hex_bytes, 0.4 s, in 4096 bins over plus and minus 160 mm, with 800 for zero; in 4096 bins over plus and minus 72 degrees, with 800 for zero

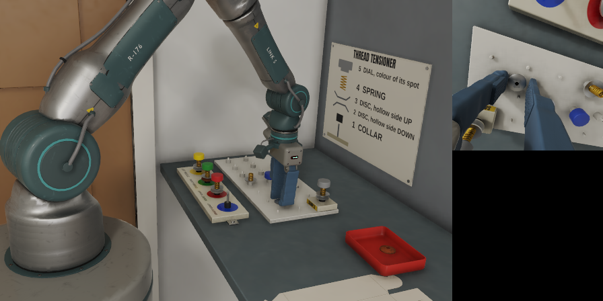R 141 495 1083, -2 100 5, -35 -5 94, 34. Base. Camera 517, 1 33 94, 100 -2 0

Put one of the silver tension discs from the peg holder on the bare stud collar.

8027127F3800800800A04800800800
